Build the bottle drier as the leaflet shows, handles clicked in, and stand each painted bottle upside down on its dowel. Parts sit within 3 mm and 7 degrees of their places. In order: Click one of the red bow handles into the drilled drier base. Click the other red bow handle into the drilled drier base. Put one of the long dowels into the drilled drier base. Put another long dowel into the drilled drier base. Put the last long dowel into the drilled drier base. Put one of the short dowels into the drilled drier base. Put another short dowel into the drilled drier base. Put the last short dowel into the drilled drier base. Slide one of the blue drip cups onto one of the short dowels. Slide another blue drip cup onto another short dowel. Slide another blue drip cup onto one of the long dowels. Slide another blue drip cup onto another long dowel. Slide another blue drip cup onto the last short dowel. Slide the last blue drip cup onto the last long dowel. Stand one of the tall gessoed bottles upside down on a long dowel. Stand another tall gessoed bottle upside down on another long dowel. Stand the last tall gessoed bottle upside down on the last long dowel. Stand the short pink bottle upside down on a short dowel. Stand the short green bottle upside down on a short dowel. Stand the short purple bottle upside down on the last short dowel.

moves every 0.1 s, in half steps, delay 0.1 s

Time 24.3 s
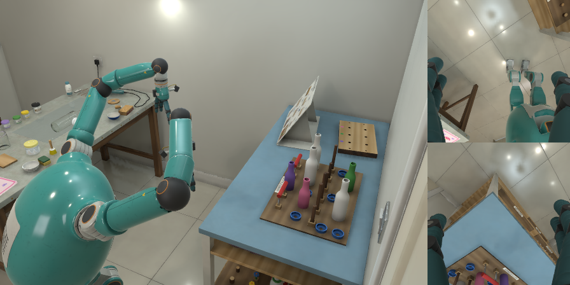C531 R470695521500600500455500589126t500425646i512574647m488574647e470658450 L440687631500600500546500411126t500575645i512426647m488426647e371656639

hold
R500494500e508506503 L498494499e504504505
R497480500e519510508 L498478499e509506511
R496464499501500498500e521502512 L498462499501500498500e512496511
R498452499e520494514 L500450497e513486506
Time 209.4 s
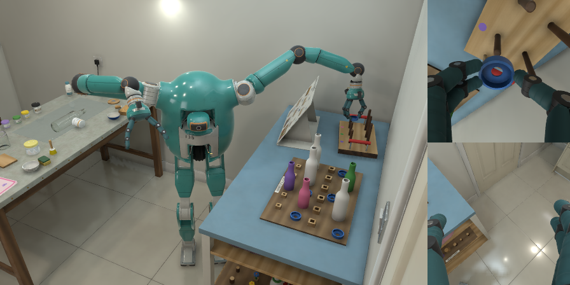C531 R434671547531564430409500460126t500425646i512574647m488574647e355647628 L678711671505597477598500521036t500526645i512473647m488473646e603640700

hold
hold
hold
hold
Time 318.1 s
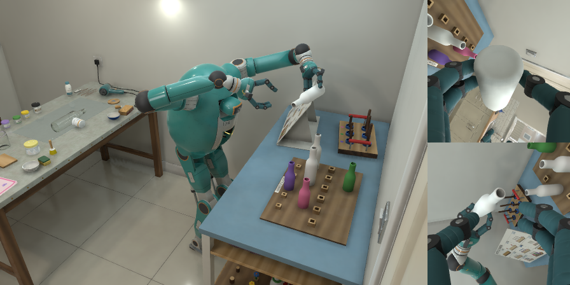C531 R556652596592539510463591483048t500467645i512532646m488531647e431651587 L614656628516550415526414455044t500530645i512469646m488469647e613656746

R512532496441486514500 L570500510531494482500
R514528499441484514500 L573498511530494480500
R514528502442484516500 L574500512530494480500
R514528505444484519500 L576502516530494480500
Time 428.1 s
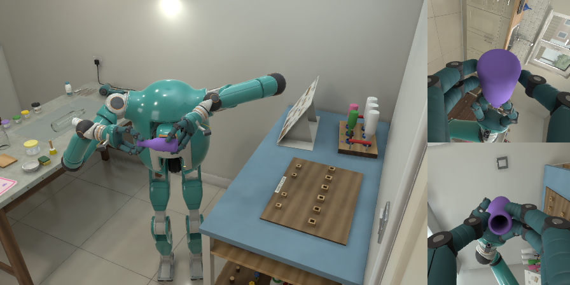C531 R434660525592503462501600509016t500483645i512515646m488517646e345716580 L461660522438535430495409459044t500531645i512470647m488469646e560640602

Lt500499500i500501500m500500501
Lt500491498i500507498m500506499
Lt500482494i500513496m500513497
Lt500476491i500518494m500518494
Lt500477492m500518495
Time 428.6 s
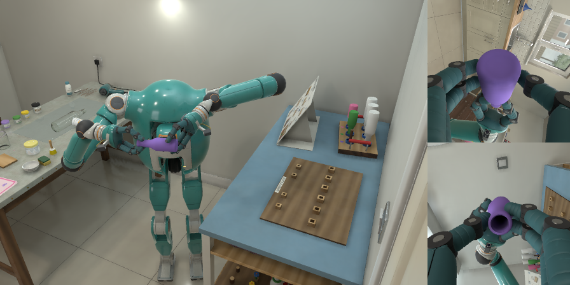C531 R434660525592503462501600509016t500483645i512515646m488517646e345716580 L461660522438535430495409459040t500528645i512472646m488471646e560640602

Lt500477492i500519495m500519495
Lm500518495
Ri500487495m500478490
hold
Rt500515494i500490496m500483493
Rt500505498i500497499m500494498
Rt500499500i500501500m500501500
Rt500498500i500502500m500502500
Rt500497500i500503500m500503500
Rt500496500i500504500m500504500
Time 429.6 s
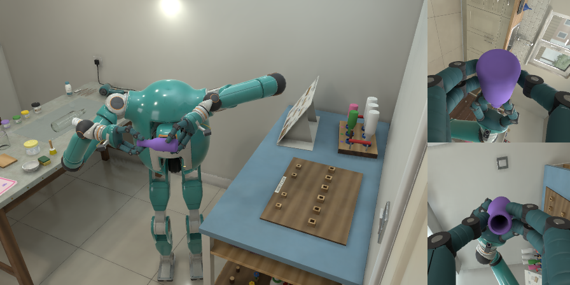C531 R434660525592502462501600509020t500481645i512517646m488520646e345716580 L461660522438535430495409459039t500528645i512473646m488471646e560640602

Rt500488500i500515500m500513500
Ri500517500m500514500
Rt500492500i500511500m500508500
Ri500503500m500502500
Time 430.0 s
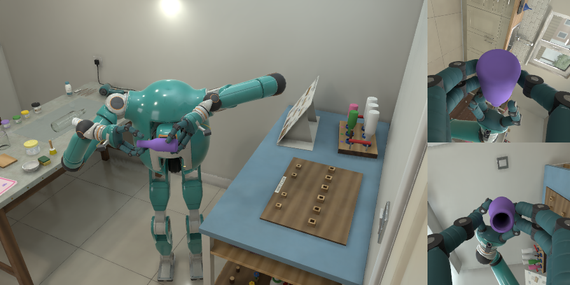C531 R434660525592502462501600509044t500470645i512531647m488531646e345716580 L461660522438535430495409459039t500528645i512473646m488471646e560640602

R496500502
R480500509t500499500
R459500516t500499500
R453498520t500499500
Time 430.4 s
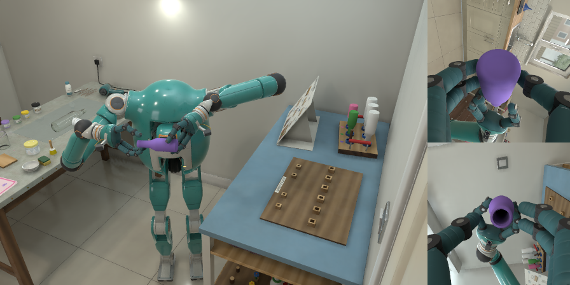C531 R431660526592502461501600509047t500468645i512531647m488532646e344717581 L461660522438535430495409459039t500528645i512473646m488471646e560640602

R455498518498500502500 L502500502
R463498512493502512500 L512500507502500500500
R472500507487506525500 L522500511504498500500
R474502503478508539500e482474499 L533502515512496497500e513488529
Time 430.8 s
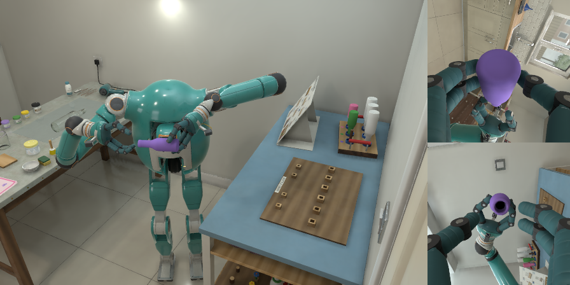C531 R422660529591507460495600505047t500468645i512531647m488532646e337716586 L462660523438535430495409458039t500528645i512473646m488471646e561640603

R470506499472508549500e466444501 L543510518518496495500e514486535
R470508493470508553500 L561514523520496495500
R471512487469506557500 L581524530520494493500
R473510485469504559500 L593524534518494495500
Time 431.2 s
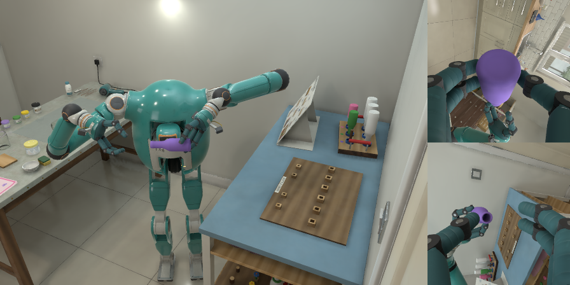C531 R415662528582529450459590486047t500468645i512531647m488532646e330704586 L474663527442547433493416447039t500528645i512473646m488471646e565639610

R473512483471504559500 L597528534516496495500
R473514483473502559500 L595530534512496495500
R473514483475500561500 L593528534512496497500
R473514483475500561500 L595528536512496497500
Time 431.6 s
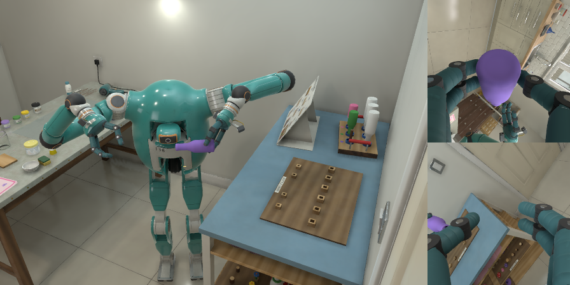C531 R409666524562550440424558470047t500468645i512531647m488532646e326691586 L495670535447556437492422437039t500528645i512473646m488471646e575645625

R471514485477498559500 L596526536510498496500
R472512489482498553500 L595526536510498496500
R474510491486498545500 L595526536510496496500
R478508493490498536500 L594526538510496494500
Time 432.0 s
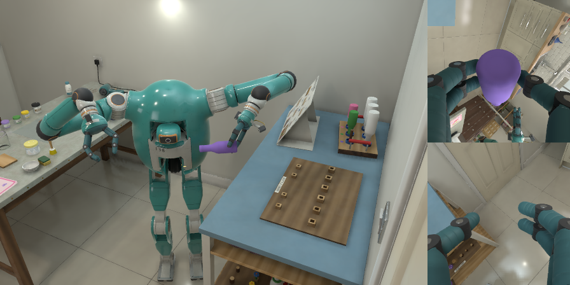C531 R403668521541561432409521463047t500468645i512531647m488532646e326680585 L513675543449562440492427432039t500528645i512473646m488471646e580652641

R482506495493498526500 L594526540512496495500
R490504498495500514500 L592526540512496497500e504528552
R498502500 L592524540510494496500
L592522542510494494500
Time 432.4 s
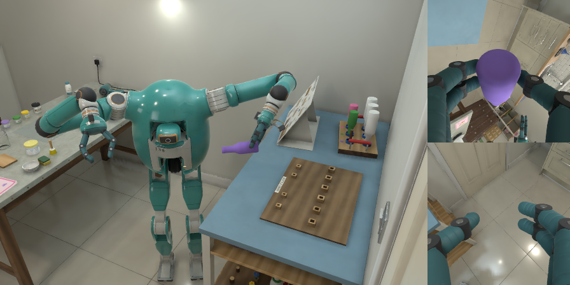C531 R398670520529564429407500462047t500468645i512531647m488532646e326676585 L537682553453568444492434425039t500528645i512473646m488471646e581657655

L594524544512496495500
L592522544512496495500
L592522546514494493500e497514528
L592520546514494493500e497514524
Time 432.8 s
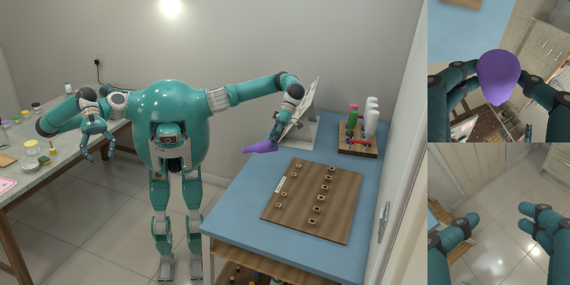C531 R399670520529564429407500462047t500468645i512531647m488532646e326676585 L557687563458575449493441420039t500528645i512473646m488471646e580661664

L592518548514492493500e495508520
L590518550514492493500e495502516
L582514548514494493500e497500512
L551508528508496494500
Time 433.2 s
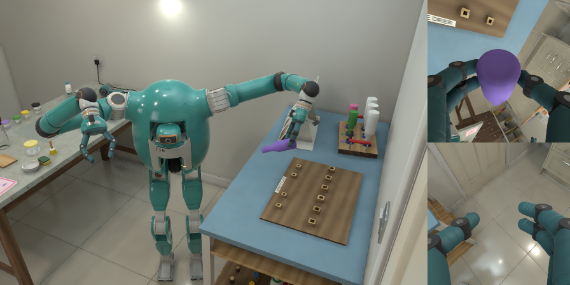C531 R399670520529564429407500462047t500468645i512531647m488532646e326677585 L578692574465582455495450413039t500528645i512473646m488471646e579663669

L516504509504498498500
hold
L498498498
hold
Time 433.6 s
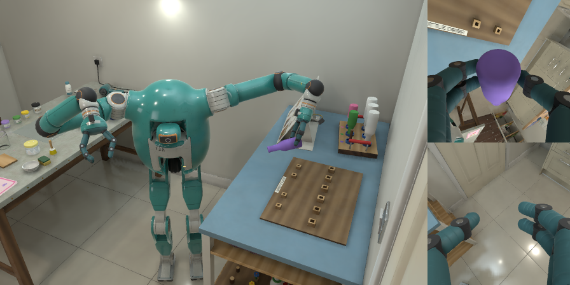C531 R399670520529564429407500462047t500468645i512531647m488532646e326676585 L582693576466584457495453412039t500528645i512473646m488471646e579663670

hold
hold
L500498500
R500500500
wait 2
L539506524506496496500
L576512547514492491500
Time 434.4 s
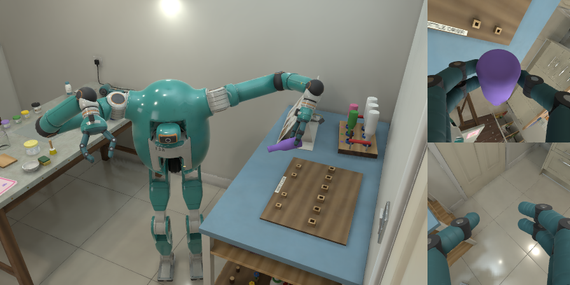C531 R399670520529564429407500462047t500468645i512531647m488532646e326676585 L582692576466584457495453412039t500528645i512473646m488471646e579663670

L590512558519490489500
L588510558519490489500e498496500
R500500500 L585506560519488489500e500498496
L583506562521486487500e500492496
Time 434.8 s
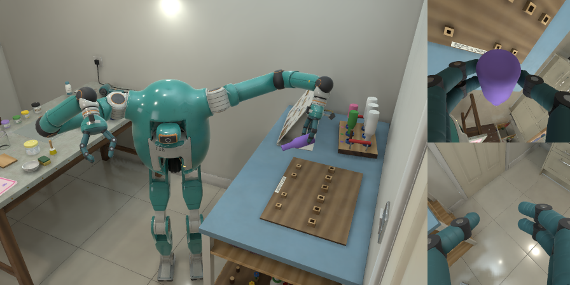C531 R399670520529564429407500462047t500468645i512531647m488532646e326676585 L600695588475591466498464407039t500528645i512473646m488471646e579661670

L583504566523486485500e498488496
L581504566523486483500e500488492
L579502566523484483500
L579498568523484481500
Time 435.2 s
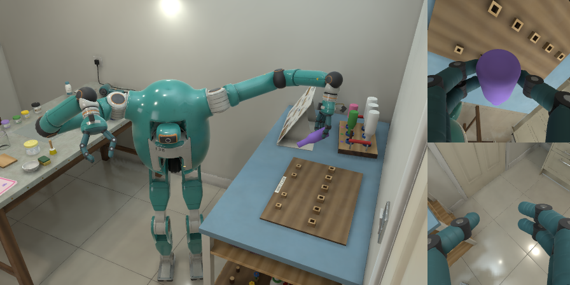C531 R399670520529564429407500462047t500468645i512531647m488532646e326676585 L618696603488597479506479402039t500528645i512473646m488471646e578660669

L577500571523482479500
L575498569523482477500
L573496569523482475500
L569496569523482475500e500496496
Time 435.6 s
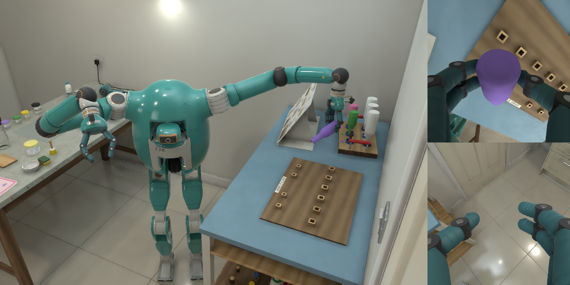C531 R399670520529564429407500462047t500468645i512531647m488532646e326676585 L636696618504600495517494402039t500528645i512473646m488471646e578656668

L565496569523482475500
L561494565521482475500
L557494563519482473500
L555494560519482471500
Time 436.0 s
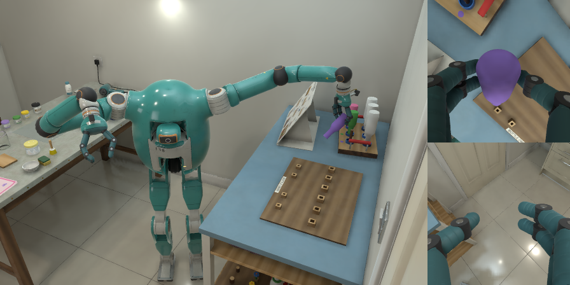C531 R399670520529564429407500462047t500468645i512531647m488532646e326676585 L650695634521597513531506405039t500528645i512473646m488471646e578655667

L551494560519482471500
L547494558517484471500
L546494556517484471500e495504512
L542496554515484471500
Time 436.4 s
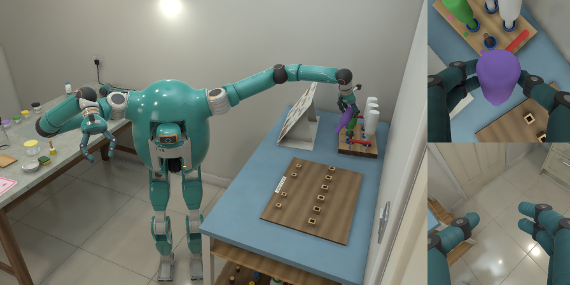C531 R399670520529564429407500462047t500468645i512531647m488532646e326676585 L662694648538587530545511411039t500528645i512473646m488471646e577653669

L538498550515486469500
L536498548515486469500
L530498543513486469500
L526502537511488468500
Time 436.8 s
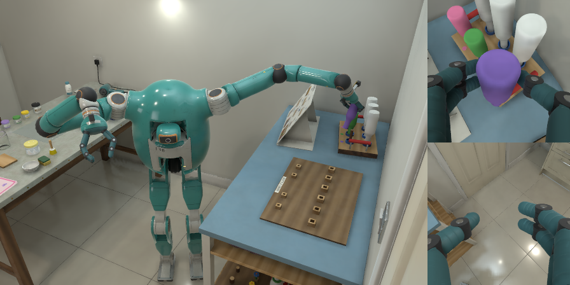C531 R399670520529564429407500462047t500468645i512531647m488532646e326676585 L671693660552572545558509419039t500528645i512473646m488471646e576654670

L521504529511490472500
L513506521509492476500
L506506510507494482500
L502504506505496488500
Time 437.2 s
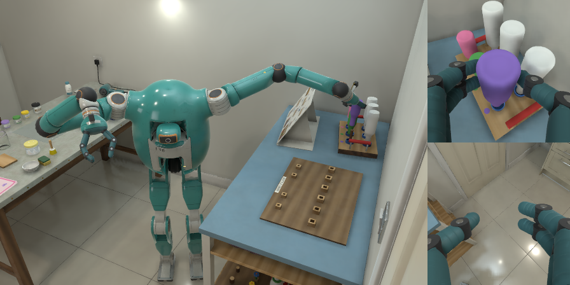C531 R399670520529564429407500462047t500468645i512531647m488532646e326676585 L676693666562556555565503424039t500528645i512473646m488471646e576653671

L500502502502498492500
L500502500
hold
hold
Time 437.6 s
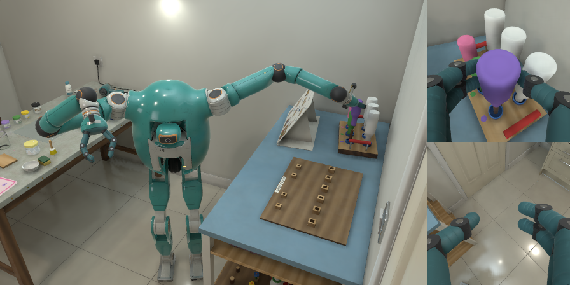C531 R399670520529564429407500462047t500468645i512531647m488532646e326676585 L677694667564550558567500426039t500528645i512473646m488471646e576653671

L502514500500498502500
L504530500498498506500
L504536500e506512492
L500536502498500502500e504510498
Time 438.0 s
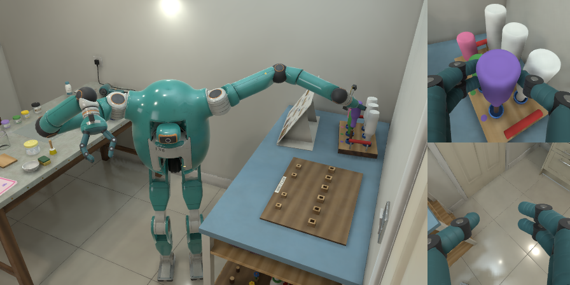C531 R399670520529564429407500462047t500468645i512531647m488532646e326676585 L677698667563552558568501426039t500528645i512473646m488471646e577653669

L498538500e504508494
L500542500e506508490
L500548498e509510486
L500550500
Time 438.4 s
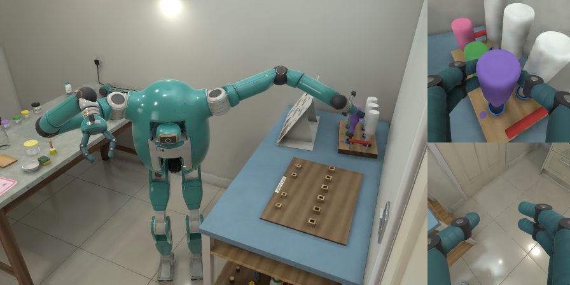C531 R399670520529564429407500462047t500468645i512531647m488532646e326676585 L677706667562553558568501426039t500528645i512473646m488471646e578656668

L500544500
L500532500
L498516500
hold
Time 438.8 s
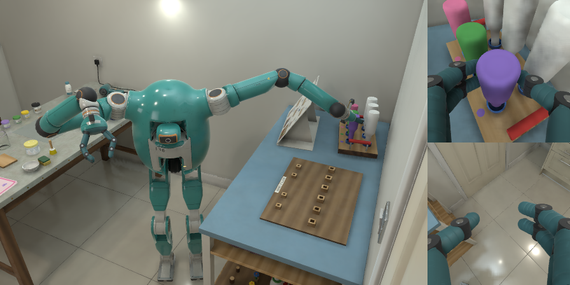C531 R399670520529564429407500462047t500468645i512531647m488532646e326676585 L677716667562553558568501426039t500528645i512473646m488471646e579657664

hold
L500500500
hold
L500504498
L500510498
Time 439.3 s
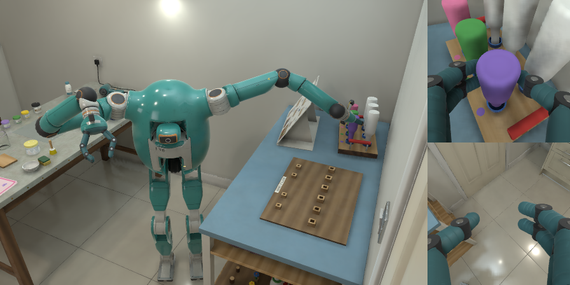C531 R399670520529564429407500462047t500468645i512531647m488532646e326676585 L677717667562553558567501426039t500528645i512473646m488471646e579657664

L500510500
L500510500
L500508500
L500508498
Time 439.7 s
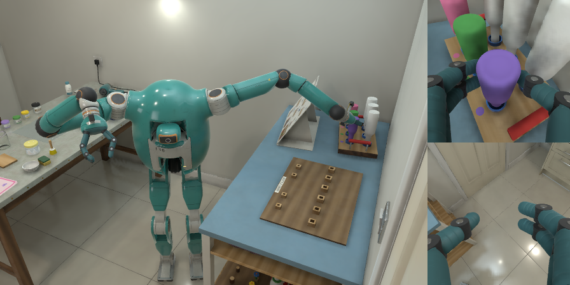C531 R399670520529564429407500462047t500468645i512531647m488532646e326676585 L677719667562553558568501426039t500528645i512473646m488471646e580657663

L500506500
L500506500
Le500496490
hold
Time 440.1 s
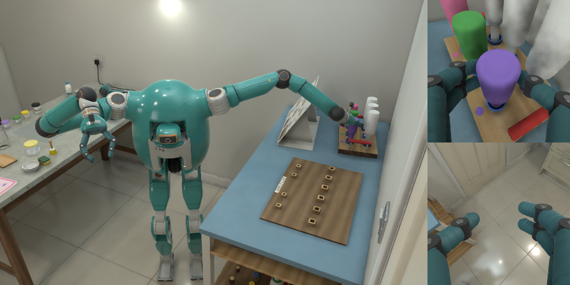C531 R399670520529564429407500462047t500468645i512531647m488532646e326676585 L677720667562553558567501426039t500528645i512473646m488471646e580658662

hold
hold
L500504500
L500502498t500483495i500515496m500514496
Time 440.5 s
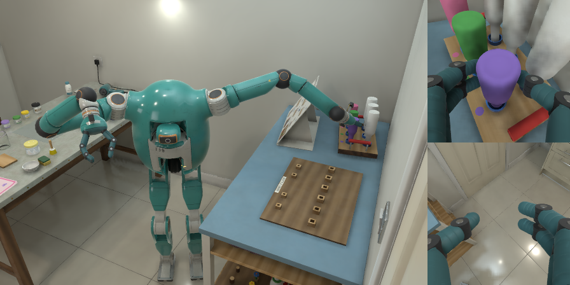C531 R399670520529564429407500462047t500468645i512531647m488532646e326676585 L677720667562553558568501426039t500528645i512473646m488471646e580657661

L500500498t500494499i500505499m500505499
Lt500501500i500499500m500499500
Lt500502500i500498500m500498500
Lt500503500i500497500m500497500
Lt500504500i500496500m500496500
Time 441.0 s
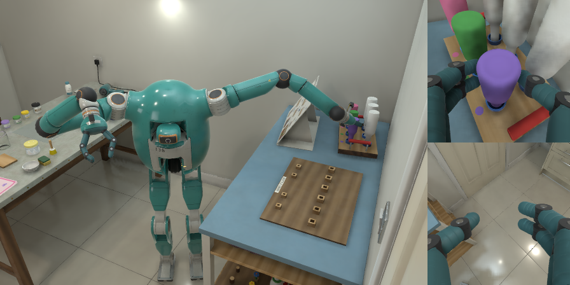C531 R399670520529564429407500462047t500468645i512531647m488532646e326676585 L677720667562553558567501426044t500531645i512471647m488469646e580657661

Lt500508500i500491500m500492500
Lm500494500
hold
hold
